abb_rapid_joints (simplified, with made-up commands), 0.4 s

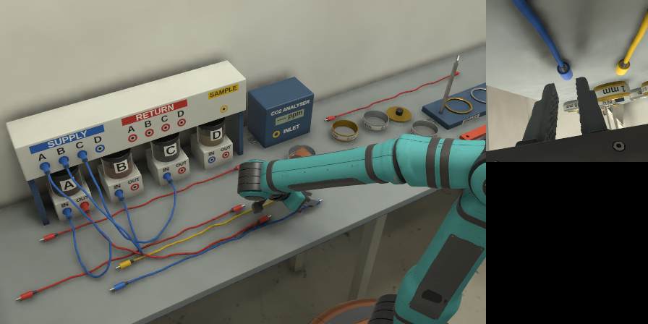R joints -41 -12 134 -40 91 135, 390 99 36, 9 -76 -64, 99 13 0, 20. Camera -466 633 1056, 69 -27 -67, -36 -93 1
MoveAbsJ [-41.0,-12.4,134.1,-39.5,91.4,134.8], v10, fine, tool0;
g_MoveTo 20.4;

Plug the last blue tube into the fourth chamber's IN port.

MoveAbsJ [-40.8,-10.8,136.3,-41.6,90.5,137.3], v60, fine, tool0;
